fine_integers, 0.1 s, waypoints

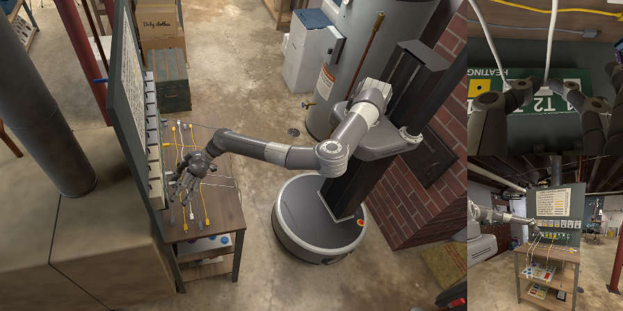R 869 -28 913, 75 2 -66, 4 100 7, 9, tips 0 -18 176, 30 94 176, 0 15 177, -30 94 177. Base. Camera 893 680 1919, -23 -59 -77, -95 32 3
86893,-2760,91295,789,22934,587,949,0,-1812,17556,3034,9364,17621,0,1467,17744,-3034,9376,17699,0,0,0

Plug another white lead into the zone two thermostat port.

87388,-2712,91358,811,22955,628,0,0,-874,17228,3034,9377,17611,0,40,17138,-3034,9333,17732,-25,0,-1
